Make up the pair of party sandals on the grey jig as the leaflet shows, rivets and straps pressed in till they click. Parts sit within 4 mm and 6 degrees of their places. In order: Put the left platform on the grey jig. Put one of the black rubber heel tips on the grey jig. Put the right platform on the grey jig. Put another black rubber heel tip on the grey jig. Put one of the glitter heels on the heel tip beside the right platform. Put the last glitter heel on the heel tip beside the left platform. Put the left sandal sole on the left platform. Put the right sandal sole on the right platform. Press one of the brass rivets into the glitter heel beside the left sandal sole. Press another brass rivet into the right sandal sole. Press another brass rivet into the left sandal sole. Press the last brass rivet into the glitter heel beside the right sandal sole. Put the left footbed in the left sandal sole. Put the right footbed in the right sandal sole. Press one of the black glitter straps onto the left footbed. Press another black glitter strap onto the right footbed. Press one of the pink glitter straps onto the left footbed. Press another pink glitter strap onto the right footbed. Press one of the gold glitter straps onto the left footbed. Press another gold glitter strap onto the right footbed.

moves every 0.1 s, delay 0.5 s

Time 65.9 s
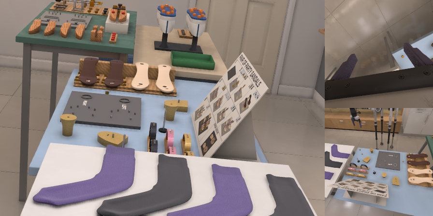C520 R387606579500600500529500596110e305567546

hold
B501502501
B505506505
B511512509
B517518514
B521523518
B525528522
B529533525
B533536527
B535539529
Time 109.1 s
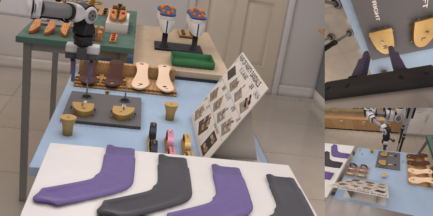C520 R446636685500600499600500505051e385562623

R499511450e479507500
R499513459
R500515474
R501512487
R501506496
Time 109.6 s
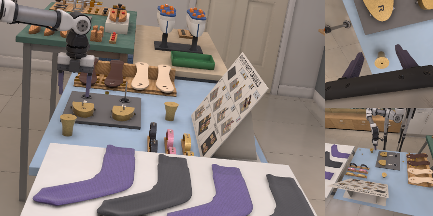C520 R446638656500600500600500505074e364565621

R500501500
hold
hold
R500509500
R500518500
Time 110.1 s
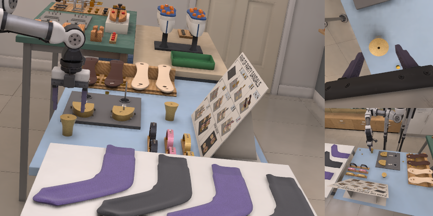C520 R445645640500600500600500505074e358569622

R500522500
R500519500500500500466
R500513500
R500508500
R500504500
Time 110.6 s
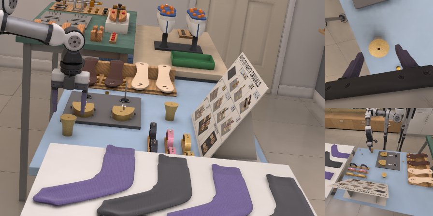C520 R445648640500600500600500505074e358569622

hold
hold
hold
hold
hold
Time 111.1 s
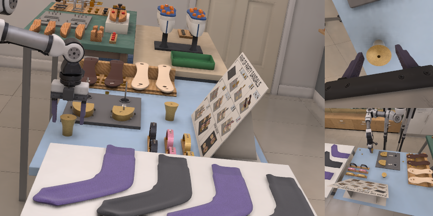C520 R445655640500600500600500505072e359574621

R500488501
R500477505500500500490
R500471520
R500471538
R501475549e514490499
R501480552
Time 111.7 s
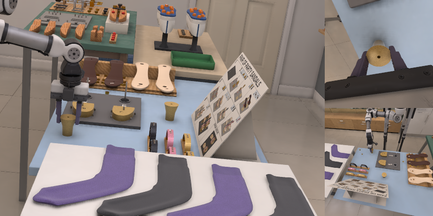C520 R445655641500600500600500505047e359574621

R501483554
R500484555
R500485555501500500500
R501486555
R501486555
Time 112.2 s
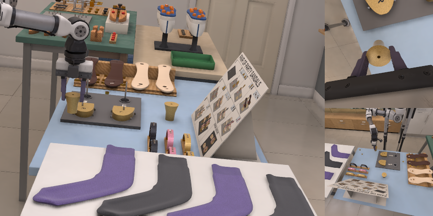C520 R446640658500600499600500505047e363567621

R500486555
R500486555
R501488555
R501493556
R501499552
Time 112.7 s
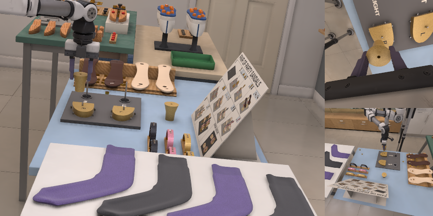C520 R446632687500600500600500505047e381562623

R500508534
R500515516
R500512505
hold
hold
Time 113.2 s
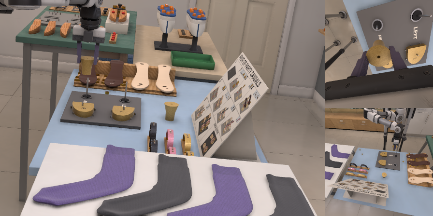C520 R447626717500600499600500505047e410556633

hold
hold
R500502499
R501504499
R501504500
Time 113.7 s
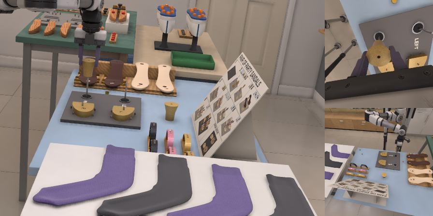C520 R447631724500600500600500505047e420558639

R500503500
R500504500
R500505500
R500506500
R500508500
R500508500500500500500
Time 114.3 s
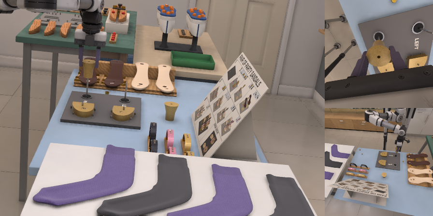C520 R448632724500600500600500505047e420558639

hold
hold
R500504500
R500501500
R500498500
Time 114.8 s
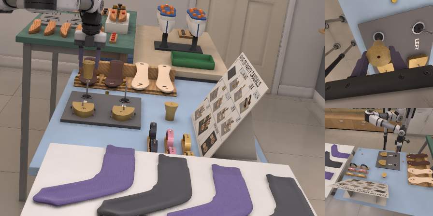C520 R448633724500600500600500505047e421559639

R499495500
R499495500
R500498500
hold
hold
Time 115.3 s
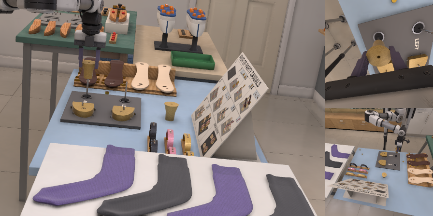C520 R448633724500600500600500505047e420558639

R500501500
R500502500
R500503500499500500500
R500503500e502504500
R500504500
R500504500
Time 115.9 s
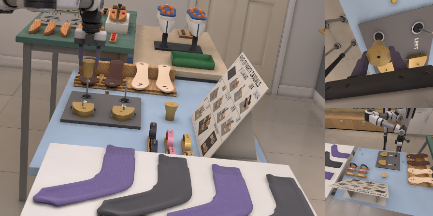C520 R447631724500600500600500505047e420558639

R500505500
R500505500
R500503500
hold
hold
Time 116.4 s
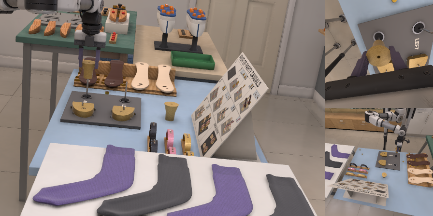C520 R447633724500600499600500505047e421559639

R500507500
R500515500
R500521500
R500524500
R500523500
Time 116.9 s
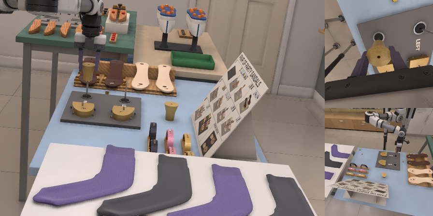C520 R447635724500600499600500505047e421560639

R500521500
R500516500
R500511500
R500505500
R500502500
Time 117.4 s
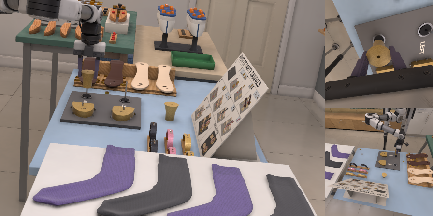C520 R447643724500600499600500505047e423564640

hold
hold
R500502500500500500519
hold
hold
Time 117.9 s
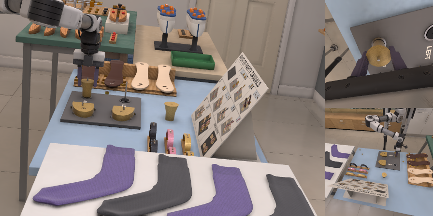C520 R447651724500600499600500505047e424568640

hold
hold
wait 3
R500494500
R500484500
R501474500
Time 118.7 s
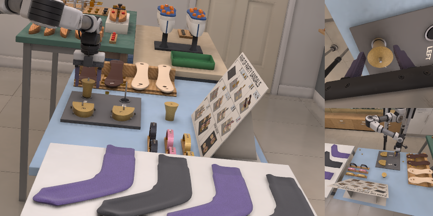C520 R447651724500600499600500505066e424568640

R503465499
R514467495
R533477490
R546488487501500500508
R550496486
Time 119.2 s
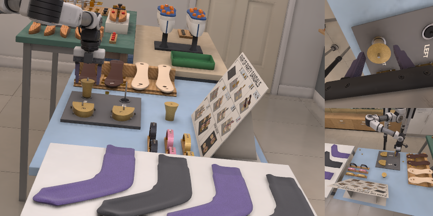C520 R447647724500600499600500505066e424567640

R550501485500500500500e508509504
R550503485
R551503485
R551503485
R550504485
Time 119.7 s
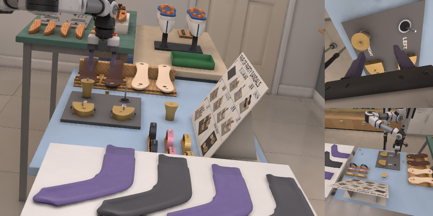C520 R463634719500600500600500505066e422560640

R550505485
R551505485500500500500
R551506485
R549509485
R548513486500500499500
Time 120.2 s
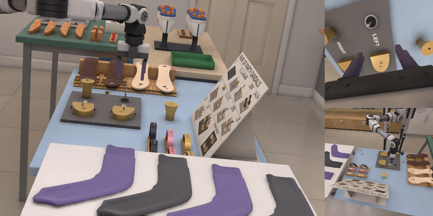C520 R490635710500600500600500505074e428564644

R539516489
R524517493
R511513497
R504506499
R501502500
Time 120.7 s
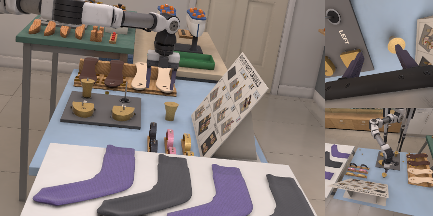C520 R517639702499600500600501505074e439569655

hold
hold
R501509499
R502518499
R502522499
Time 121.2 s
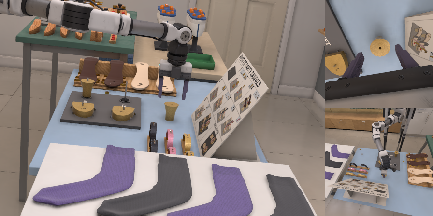C520 R526645699500600500600500505074e445574662

R501520500500500500466
R500514500
R500508500
hold
R500501500
hold
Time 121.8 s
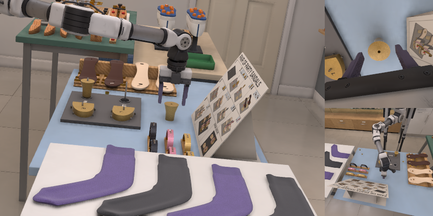C520 R527651699500600500600500505074e445577663

hold
hold
hold
R499490501
R496478503
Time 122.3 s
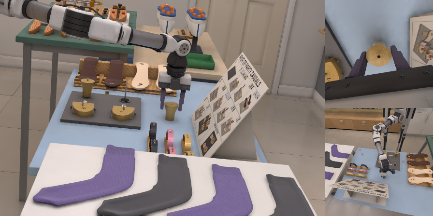C520 R527655699500600500600500505051e445580664

R484468509
R472465516
R464467521
R460471524
R458474525
R457475525
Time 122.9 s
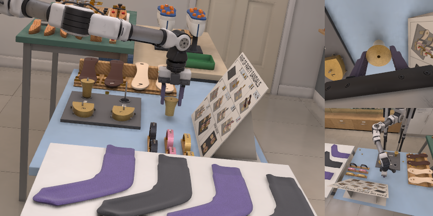C520 R526649700500600500600500505051e445577663

R457475525
R457478525
R458487525e494492495
R462498523500500500500
R477510514
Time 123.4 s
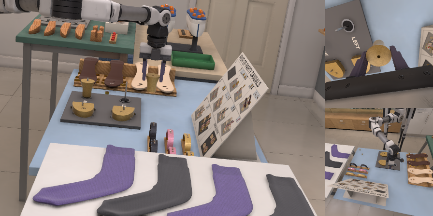C520 R505633712500600500600500505051e438565654

R492518505
R499514501
hold
hold
hold
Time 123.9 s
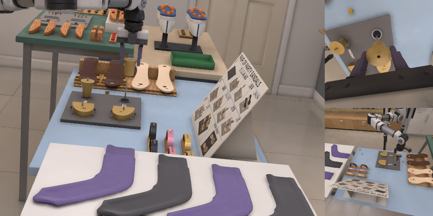C520 R484626725501600500600499505051e433559650

R501502500
R501504500501500500500
R501504500
R501504499
R500504500
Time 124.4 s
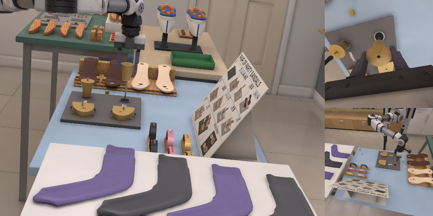C520 R483631726500600500600500505051e434561650

R500504500
R500505500
R500505500
R500503500
hold
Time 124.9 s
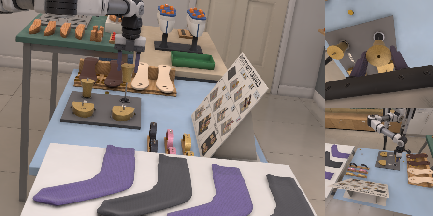C520 R484633725500600501600500505051e434562650

hold
R500507500
R500515500
R500521500
R500523500
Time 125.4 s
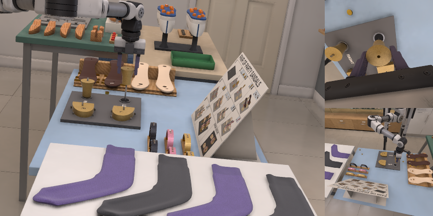C520 R484635725500600501600500505051e434564650

R500524500
R501521500
R500516501
R500511500
R500506500
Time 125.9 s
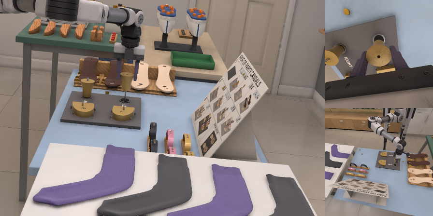C520 R484642725500600501600500505051e435566650

hold
hold
R500501500500500500515
hold
hold
